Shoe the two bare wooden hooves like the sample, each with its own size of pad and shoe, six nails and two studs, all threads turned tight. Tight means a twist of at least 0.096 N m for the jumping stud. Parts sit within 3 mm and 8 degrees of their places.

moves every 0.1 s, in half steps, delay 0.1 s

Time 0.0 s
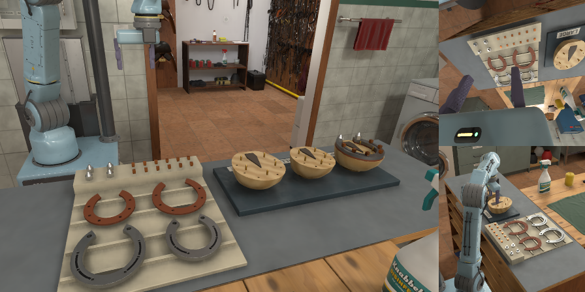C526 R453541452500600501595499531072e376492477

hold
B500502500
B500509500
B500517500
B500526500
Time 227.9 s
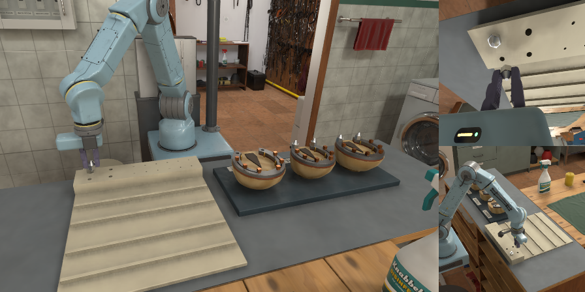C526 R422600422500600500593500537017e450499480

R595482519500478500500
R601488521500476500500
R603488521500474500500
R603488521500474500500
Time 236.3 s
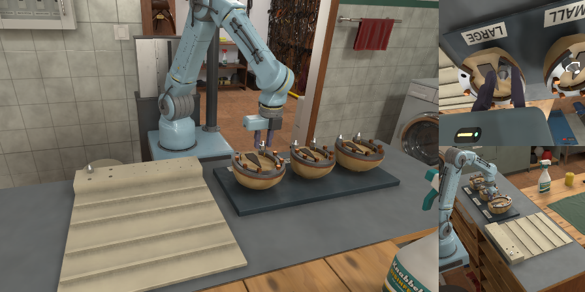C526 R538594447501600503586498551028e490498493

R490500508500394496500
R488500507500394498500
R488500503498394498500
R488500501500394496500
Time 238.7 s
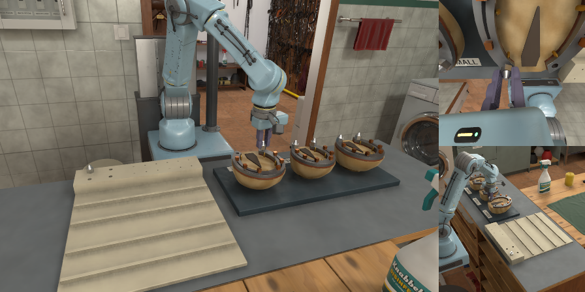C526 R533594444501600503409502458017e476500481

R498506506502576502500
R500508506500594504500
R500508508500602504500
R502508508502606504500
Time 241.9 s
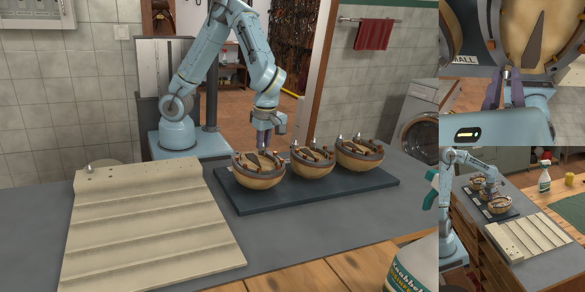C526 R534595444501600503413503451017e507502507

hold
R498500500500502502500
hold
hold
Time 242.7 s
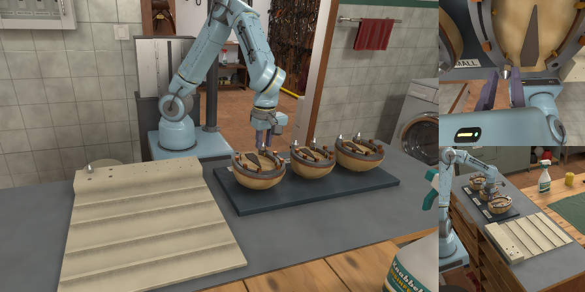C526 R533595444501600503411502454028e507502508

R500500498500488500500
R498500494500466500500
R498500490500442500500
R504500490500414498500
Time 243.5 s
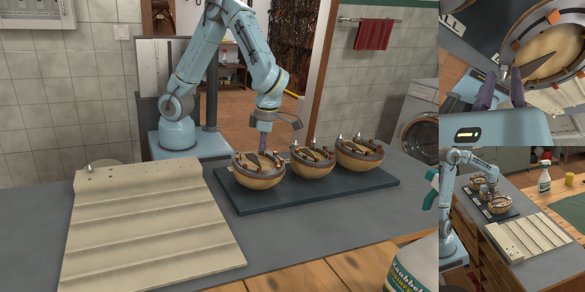C526 R535595442501600502497502400028e501501501

R514500501502390498500
R512500505502390498500
R510500508500392496500
R508500510500390496500
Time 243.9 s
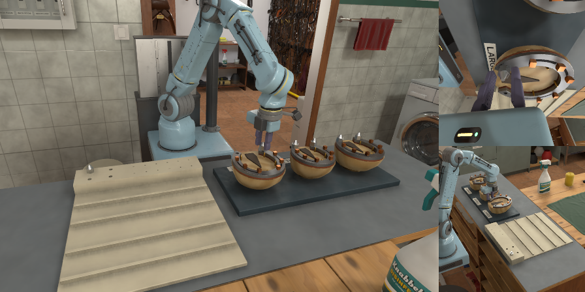C526 R538595443501600503573501431028e497500497

R506500510500392498500
R505500512500390498500
R501500514500392498500
R499500514500390498500
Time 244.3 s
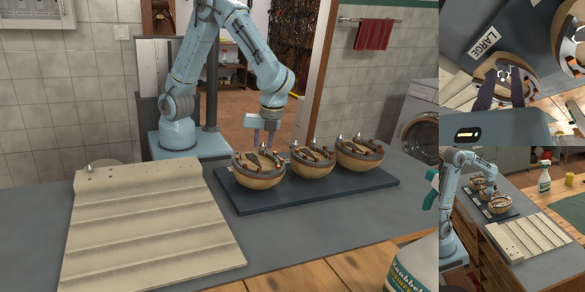C526 R539595446501600503600499508028e493499495

R497500512500392498500
R494500510500392496500
R492500508500394496500
R490500506500394498500
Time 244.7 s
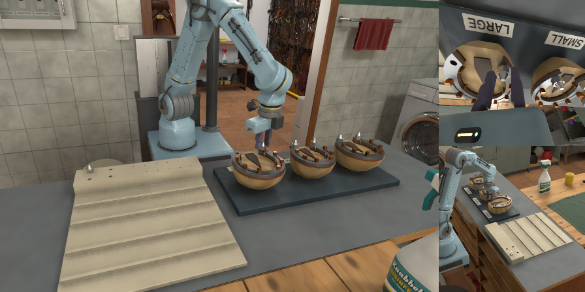C526 R537595448501600503562497579028e488498493

R488500505500394498500
R488500503500396498500
R488500501500396496500
R488500499500396496500
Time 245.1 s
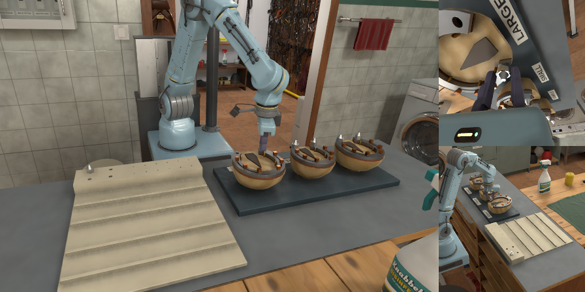C526 R535595449501600503485497599028e484498490

R488500497498398498500
R490500494500396498500
R492500490500396498500e487502487
R493500488500396496500
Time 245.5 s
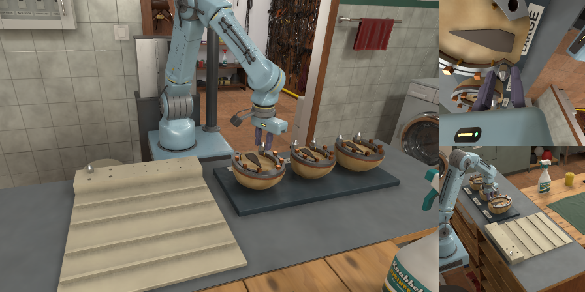C526 R532595447500600503420499560028e480498488

R496500490500394496500
R497500486500396498500
R501500488500396498500
R506500492500414498500
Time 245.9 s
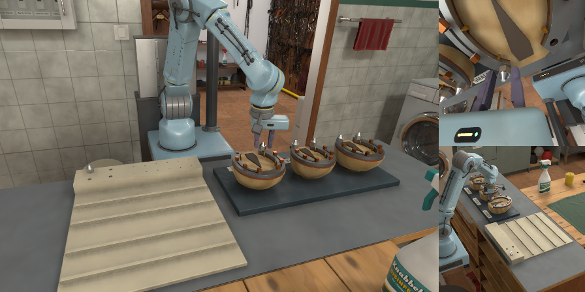C526 R532595445500600503401501484028e477499483

R508500496500434498472
R508500500500462498500
hold
R502500500500498500500
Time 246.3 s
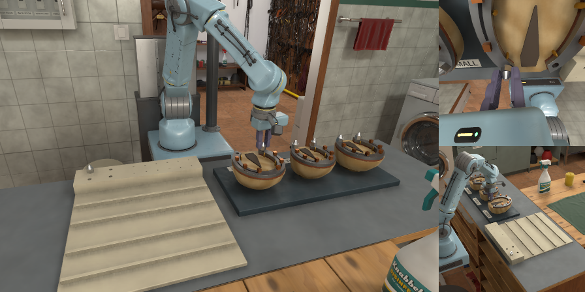C526 R533595444501600503411502454018e475500480

hold
R500500500
hold
hold
R498502502500524500500
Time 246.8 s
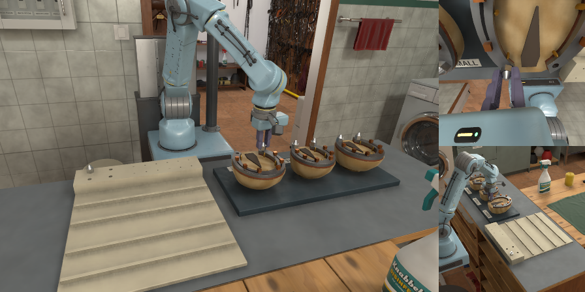C526 R534595444501600503412502453017e476500480

R498504504500550502500
R498506506500576502500
R500508508502594502500
R500508508502604504500
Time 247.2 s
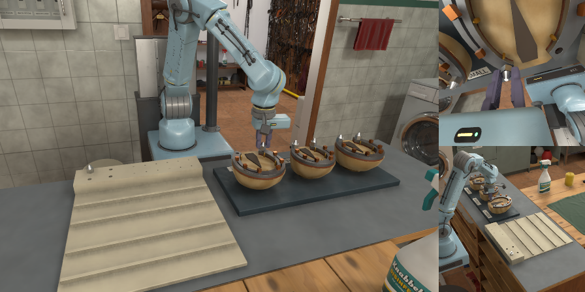C526 R533595445501600503400501506017e478499484

R502508508502604504500
R504508508500604504500
R504508506500606504500
R506508506502606504500
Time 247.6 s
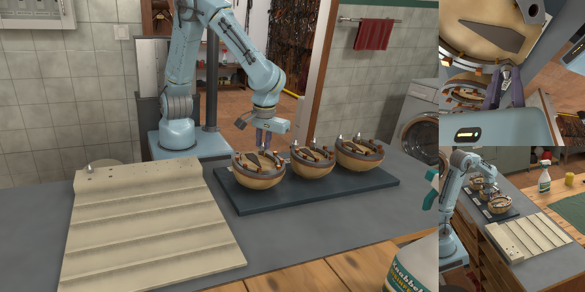C526 R534595447501600502434499575017e481498488

R506508504502606504500
R508508502502604504500
R508508502502604504500
R508508500502606504500
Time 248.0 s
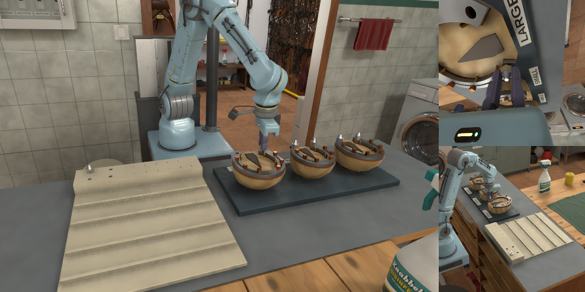C526 R535595447501600502508498600017e485498491

R508508498502604504500
R506508496502606504500
R506508494502608504500
R504508494502610502500
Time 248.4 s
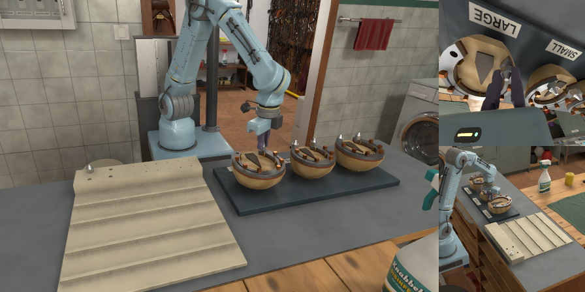C526 R537595447501600502578498563017e490498493

R504508492502610502500
R502508492502610504500
R500508492502612504500
R498508492500610504500
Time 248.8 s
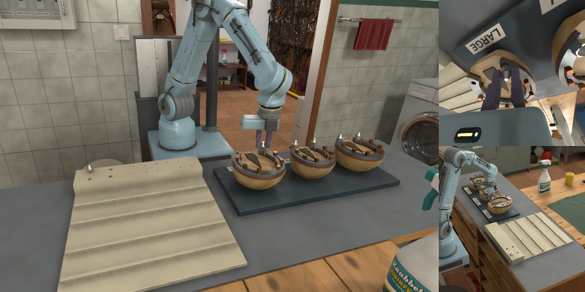C526 R538595445501600503599499485017e494499495

R496508492500610504500
R494508494500610502500e527506515
R492508494500610502500
R492508496502612504500
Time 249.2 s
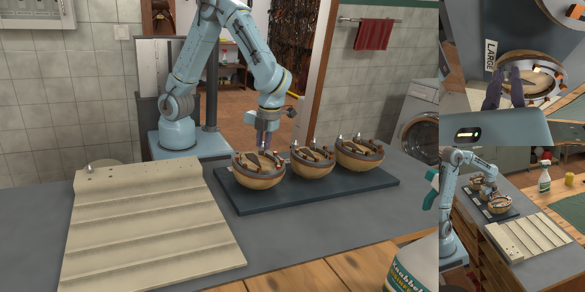C526 R537595444502600502555501417017e498500499

R490508498502612504500
R490506500500610504500
R490506502500610504500
R490506502502610504500
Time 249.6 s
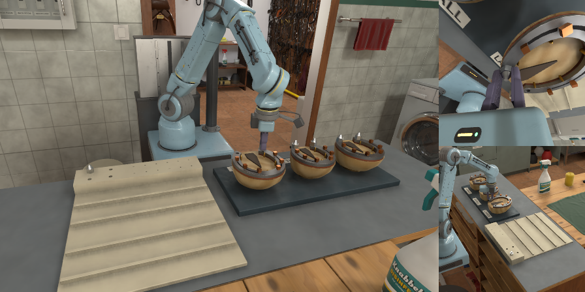C526 R535595443501600502474503403017e503501503

R490504504502608504500
R492502506500602504500
R494502506500580504500
R496500504500550502500
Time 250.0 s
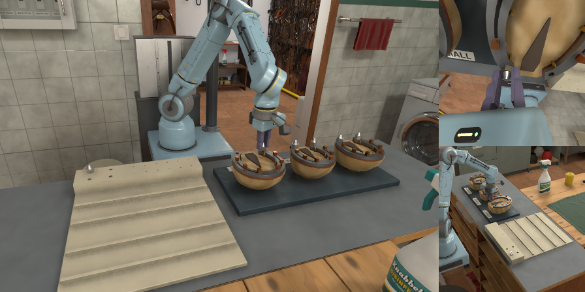C526 R534595444501600503417502444017e508502507

R498500502500524502500
hold
hold
R498500502500500500511
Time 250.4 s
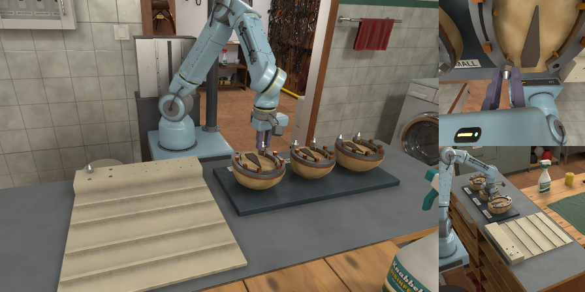C526 R534595444501600503411502454017e509502508

hold
hold
hold
R500500498500496500500
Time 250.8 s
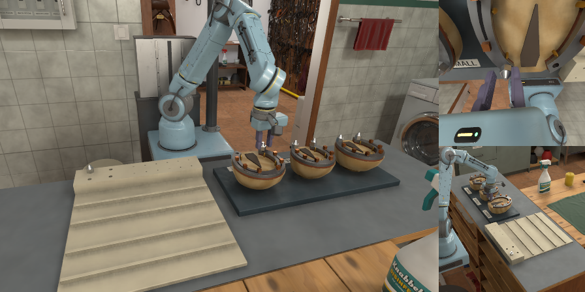C526 R533595444501600503411502454028e508502508

R498500494500478500500
R496498492500456500500
R500498490500428498500
R508500492500402498500
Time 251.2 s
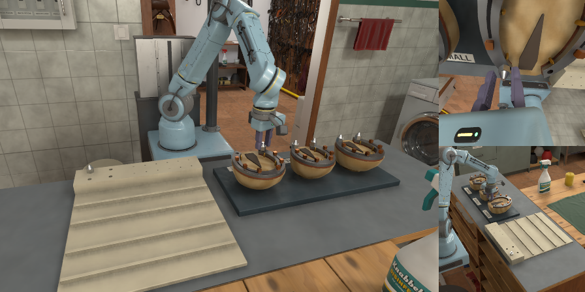C526 R533595443501600503432502427028e506501505

R512502493500392498500
R512500495502390498500
R512500497502390498500
R514500501500392496500
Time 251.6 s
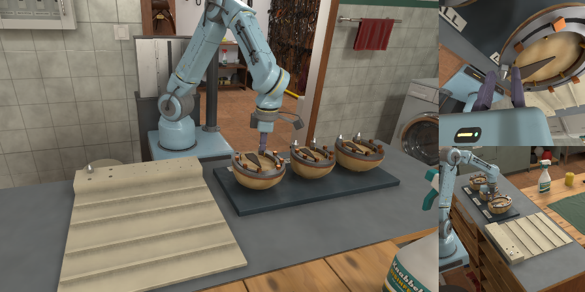C526 R536595442500600503507503400028e501501500

R512500503500390496500
R510500506500390498500
R510500508500390498500
R509500512500390498500
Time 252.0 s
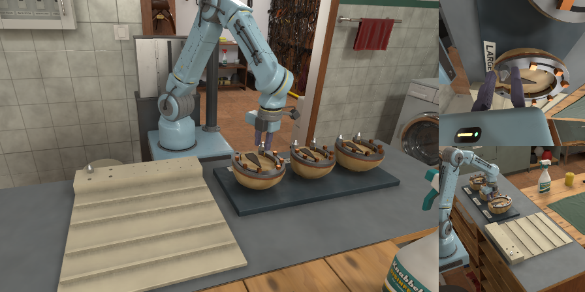C526 R538595443501600503579501439028e497500497

R505502512500390498500
R503502512500392498500
R501500512500390498500
R499498512500392498500
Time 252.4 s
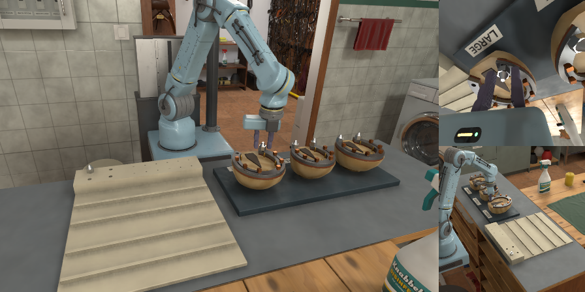C526 R539595446501600503598499518028e493499494

R495500512500392496500
R492500510500390496500
R490500508500394498500
R490500506500396498500
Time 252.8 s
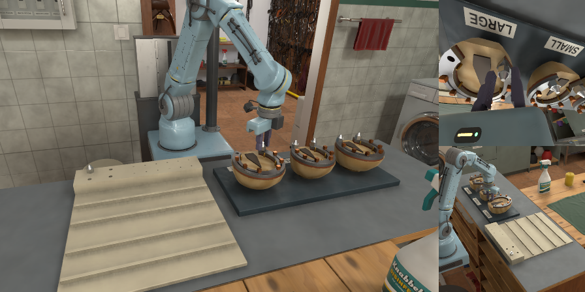C526 R537595448501600503553497585028e488498492

R488500505500396498500
R488500503500396498500
R488500499500396498500
R488500497500394496500e484498493
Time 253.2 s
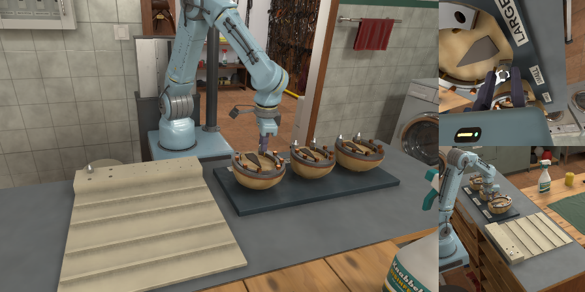C526 R535595449500600503475497597028e484498490

R488500495500398496500
R492500492500398496500
R492500490500394498500
R493500488500394498500
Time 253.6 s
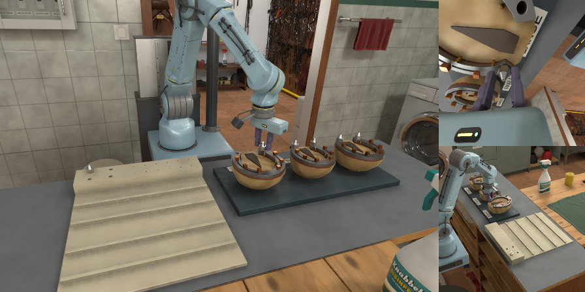C526 R532595447501600503414499551028e480498487

R495500488500396496500
R499500486500398496500
R504500490498404498500
R508500496500424498500
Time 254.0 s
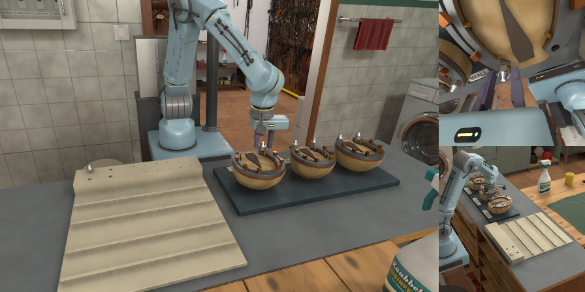C526 R532595445501600502403501476028e476499482

R508500500500448498472
R506500498500476500500
R502500500500494500500
hold
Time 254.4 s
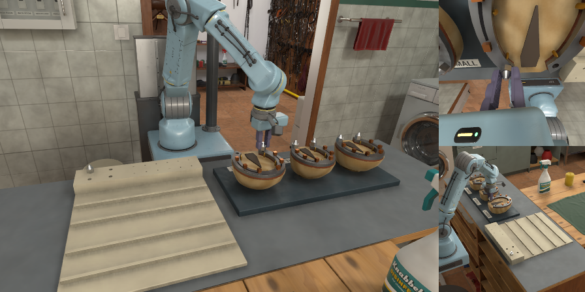C526 R533595444501600503412502453018e476500480

hold
hold
hold
hold
R500504502500524500500
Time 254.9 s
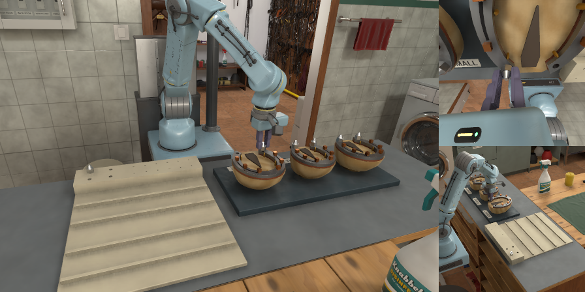C526 R533595444501600503412502453017e476500480

R498508504500550502500
R498510506500574502500
R500512506502594502500
R500514508502602504500
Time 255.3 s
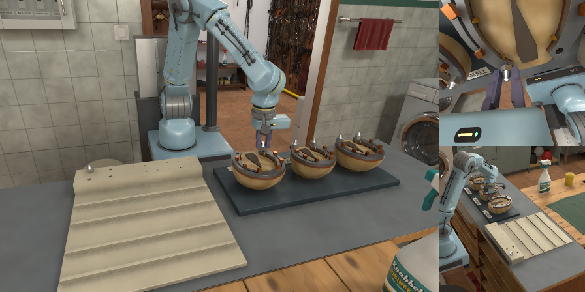C526 R533595445501600503400501505017e478499484

R502514508502604504500
R504514506502606504500
R504514506502604504500
R506514506502606504500
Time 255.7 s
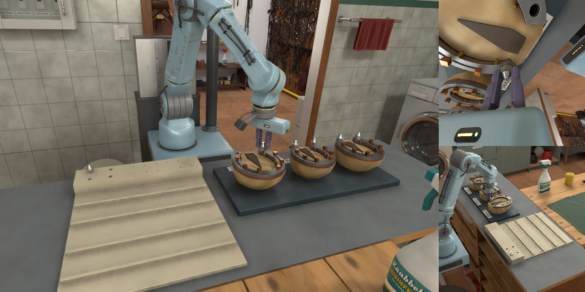C526 R534595447502600503433499574017e482498488

R506514504502606504500
R508514502502606506500
R508514502502604506500
R508514500502608504500
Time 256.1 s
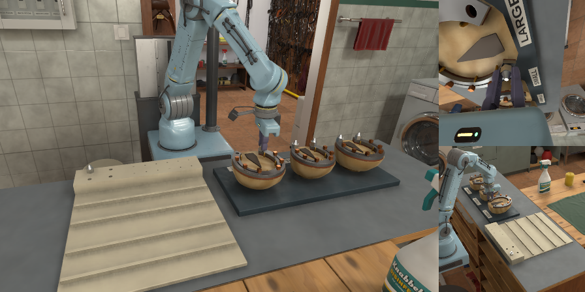C526 R535595447501600502505498600017e486498491

R508514498502610502500
R506514496502610504500
R506514496504610504500
R504514494502612502500
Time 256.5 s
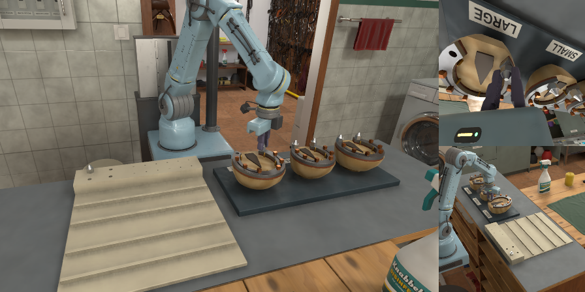C526 R537595447501600502577498564017e490498493

R504512494502612502500
R502512492502610504500
R500512492502612504500
R498512492502610502500e529508513
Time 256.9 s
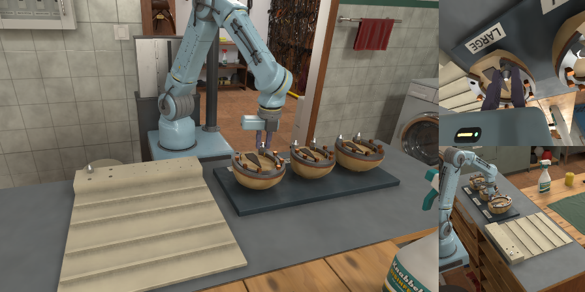C526 R538595445501600502599500485017e495499496

R496512494502610502500
R494512494500612504500
R494512494500610504500
R492512496500610502500
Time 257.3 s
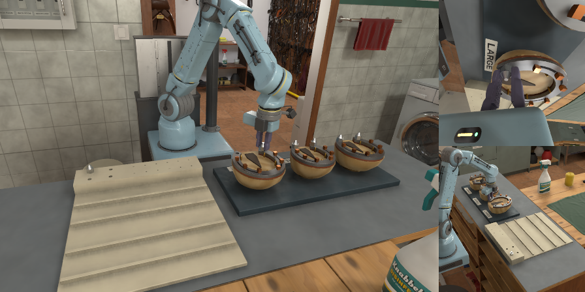C526 R537595444501600502556501417017e500500499

R492512498500610502500
R492512500502600504500
R494512500502574502500
R494510500500552502500
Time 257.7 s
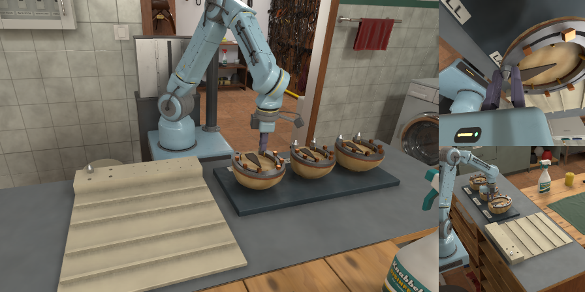C526 R535596443501600503490503401017e503501502

R496510502500534502500
R498510502500520502500
hold
R498510500
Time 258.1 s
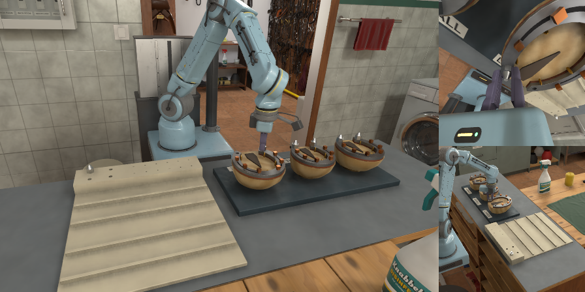C526 R535596443501600502475503403017e504501503

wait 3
R500510500500500502500
R500506500
R500502500
R500500498
R502500498
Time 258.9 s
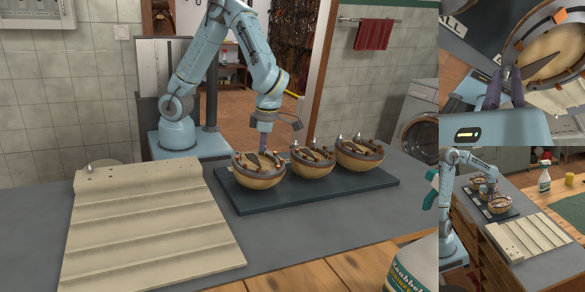C526 R535596443501600502475502403017e504501503

hold
hold
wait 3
R500500498500502500510
R500500498500502500509
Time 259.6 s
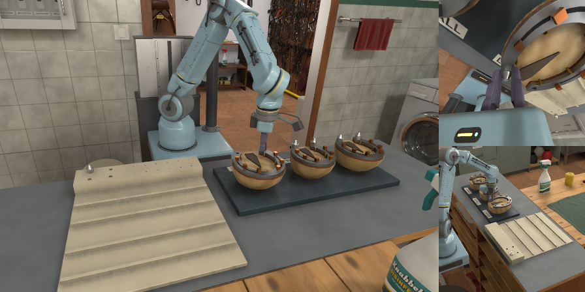C526 R535596443501600502474502403017e505501503

hold
hold
hold
R500496496
R500486496
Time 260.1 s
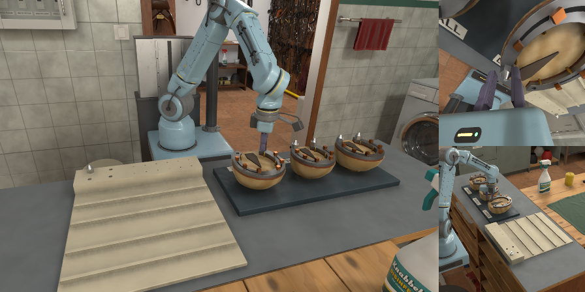C526 R535595443500600502474502404026e505501503

R500474498
R490468498500496500500
R474470497500492500500
R446478495502488500500
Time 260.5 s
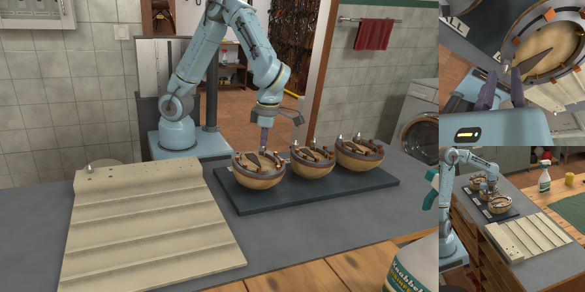C526 R534590442500600502476502403026e500499504

R415490490500480500500
R397498487500474500500
R393500489500474500500
R395504489500474500500
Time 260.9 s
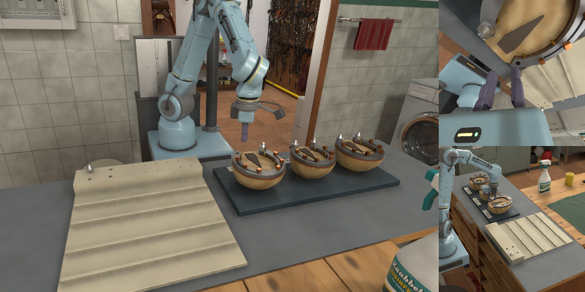C526 R515588440501600502492502400026e489495504

R395508489500472500500
R399512489500472502500
R397514489500472502500
R395516489500472500500
